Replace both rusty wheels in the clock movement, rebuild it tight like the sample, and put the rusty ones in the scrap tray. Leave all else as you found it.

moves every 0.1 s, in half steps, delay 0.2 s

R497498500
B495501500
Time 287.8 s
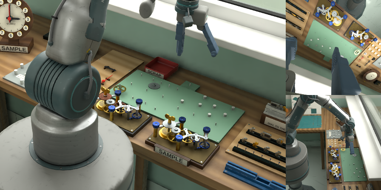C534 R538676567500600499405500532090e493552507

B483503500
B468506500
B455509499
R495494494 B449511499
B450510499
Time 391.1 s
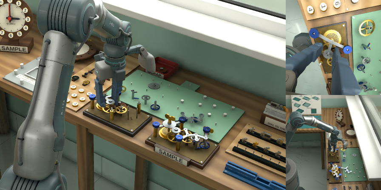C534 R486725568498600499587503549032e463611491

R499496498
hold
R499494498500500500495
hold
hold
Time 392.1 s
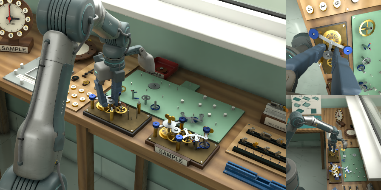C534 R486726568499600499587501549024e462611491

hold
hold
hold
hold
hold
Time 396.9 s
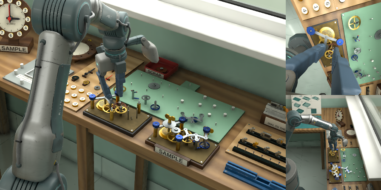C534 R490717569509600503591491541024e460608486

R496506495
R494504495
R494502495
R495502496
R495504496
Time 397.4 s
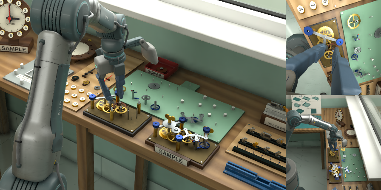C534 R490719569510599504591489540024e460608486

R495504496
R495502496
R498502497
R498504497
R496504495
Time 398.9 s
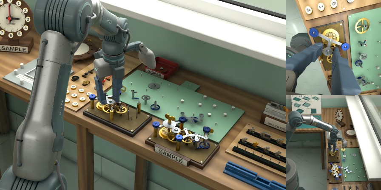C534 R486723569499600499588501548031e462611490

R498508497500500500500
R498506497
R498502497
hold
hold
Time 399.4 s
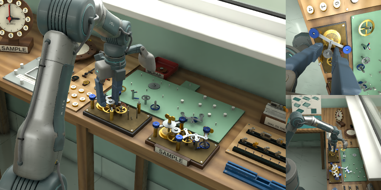C534 R486725569498600498587502549031e463611491

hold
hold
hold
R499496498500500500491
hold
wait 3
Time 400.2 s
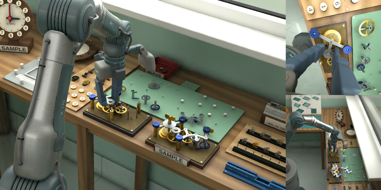C534 R486725568498600498587502549026e463611491

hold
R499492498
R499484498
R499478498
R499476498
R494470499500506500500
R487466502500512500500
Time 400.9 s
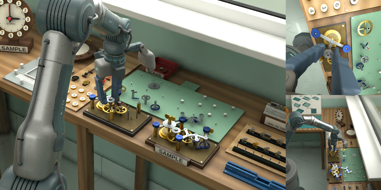C534 R486722569498600498587502549026e462611490

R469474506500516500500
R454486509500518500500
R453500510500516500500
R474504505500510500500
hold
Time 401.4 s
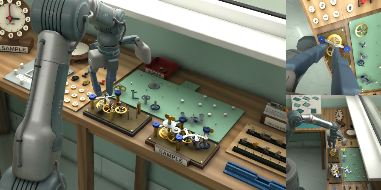C534 R480716570498600499592502539022e459609488

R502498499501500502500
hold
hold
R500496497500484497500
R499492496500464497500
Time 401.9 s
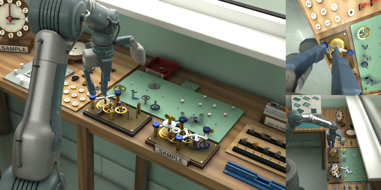C534 R477717571498600499594502535022e458609488

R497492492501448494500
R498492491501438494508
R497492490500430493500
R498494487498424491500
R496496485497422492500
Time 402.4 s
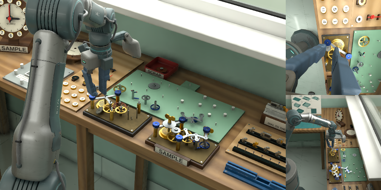C534 R476716570502600499575499566024e457608487

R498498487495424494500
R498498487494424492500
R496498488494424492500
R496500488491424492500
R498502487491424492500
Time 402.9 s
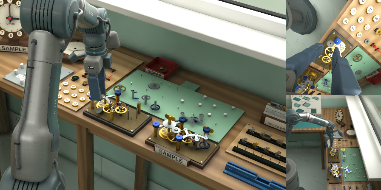C534 R476716567509600500513499599030e455607484

R499502488491424492500
R499504488488424491500
R497506490487424492500
R498506491486424491500
R498506491486424491500
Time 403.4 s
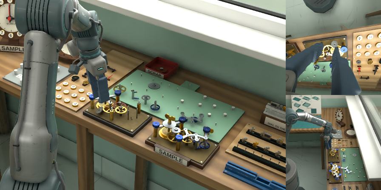C534 R475717564518598500439511579030e452605482

R500508493484426492500
R500508493484430492500
R500508493484436492500
R499504496487446492500
R500504497489458496500
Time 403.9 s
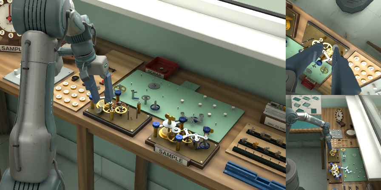C534 R475720562525597501405524520030e450605482

R500502497493478498500
hold
R500496497500500500500
hold
hold
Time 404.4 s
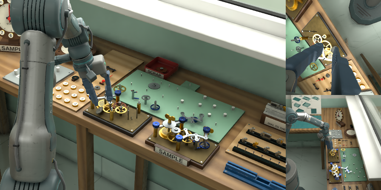C534 R475721562528596501404528494030e450605482

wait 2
R500506497500496500482
R500512497502494499470
R500514497
R499510498500498500500
R499510498
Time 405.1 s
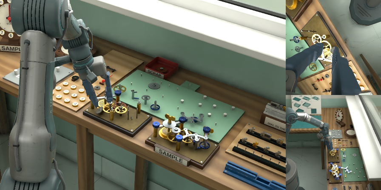C534 R475723562528596502404528491018e450606483

R500510500
R502514499
R500516497
R500516497
R500514497
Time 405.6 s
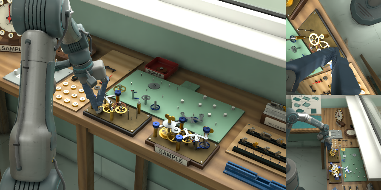C534 R475726562528596502404528491000e450607484

R502510499
R500506500
R499504498
R500506497
hold
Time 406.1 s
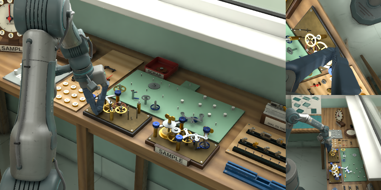C534 R474730562528596502404528491000e450608487

hold
hold
hold
R502502496
R502502496500496500500
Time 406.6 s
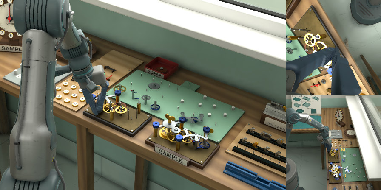C534 R474730562528596502404528491000e450608487

R504502495500490500500
R502502493500486500500
R503502490500484500500
R503502490500482500500
R504500492500480500500
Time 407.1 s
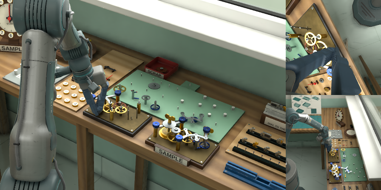C534 R474730562527596505405528483000e450607485

R504500492498480501500
R504498492498480501500
R502498493500482500500
R501498494502484499500
R501498494500486500500
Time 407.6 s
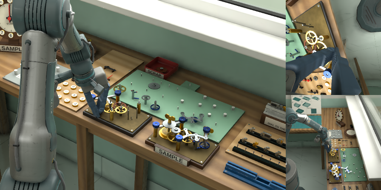C534 R475730560525596510411527465000e451605482

R501498494500488500500
hold
R500498497500498500500
hold
hold
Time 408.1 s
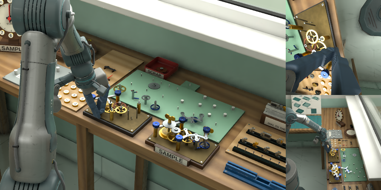C534 R475731559525596512414527457000e451605480

hold
hold
R499490498
R498484497
R498480497
R499478498
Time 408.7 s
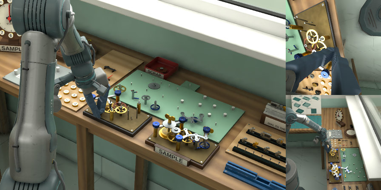C534 R475730559524596512414527457000e451605480

R500474497
R500474497500502500500
R500484500504514505500
R498494501507528510500
R497498500511540514500
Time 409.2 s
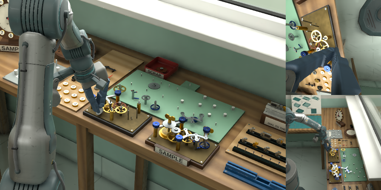C534 R475724559524596512413527459000e451603476

R497498500512550519500
R497496500513558520500
R497498502511562522500
R497496502510564523500
R497498502508566524500
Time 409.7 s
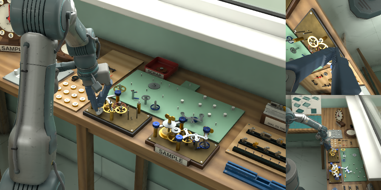C534 R474724560516598513401516497000e452603476

R496496501508566524500
R496496501505564524532
R496496501504562522500
R497498502502562523500
R497498502500554520500
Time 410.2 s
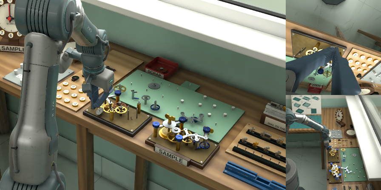C534 R473724561501599514421493561000e455603476

R497496502499544516500
R496496505500530510500
R495494506500518507500
R496496505
hold
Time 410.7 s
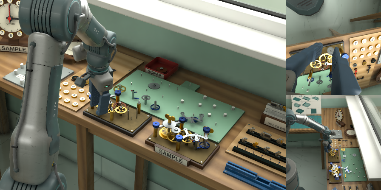C534 R472723562493599515452484586032e457604477

R499498498500500500500
hold
hold
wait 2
R498502501499480498500
R498508504496464498500
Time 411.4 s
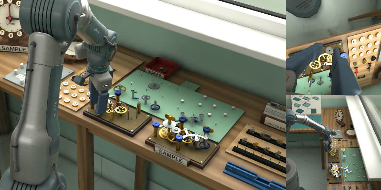C534 R472723563492599515456483588032e457604477

R498514504497474500500
R498514501
R499514498
R498514501
R498512501
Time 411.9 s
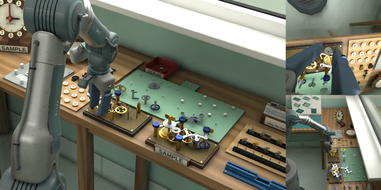C534 R472726564490599512441485580032e458606481

R498510501
R499508498
R499508498
R499506498
R500506500
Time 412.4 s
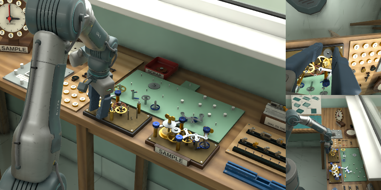C534 R471730564490599512442485580032e458607484

R500504500
R499504498
R499502498
hold
hold
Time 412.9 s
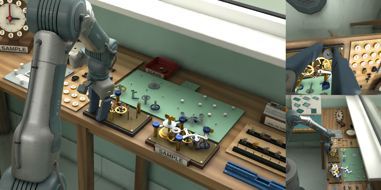C534 R471732564491599512442485580032e458607484

R499498498
R500496497
hold
R502494496
R502494496
R502496493
hold
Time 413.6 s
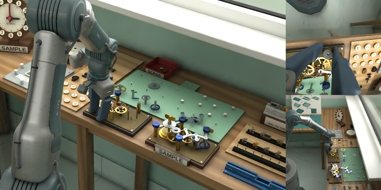C534 R471731564490599512442485580032e458607484

hold
R500496497
hold
hold
hold
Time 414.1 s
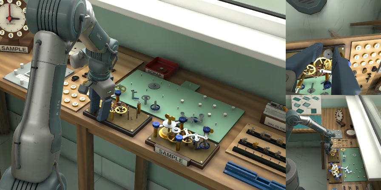C534 R472731563490599512442485580032e458607483

hold
R500500500499500498500
R500500500496502495500
R500502500494502495500
R500500497495502496500
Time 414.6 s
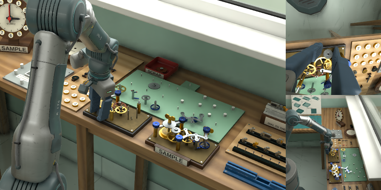C534 R472731563491599511442486580032e458607484

hold
hold
R499498498500500500490
hold
hold
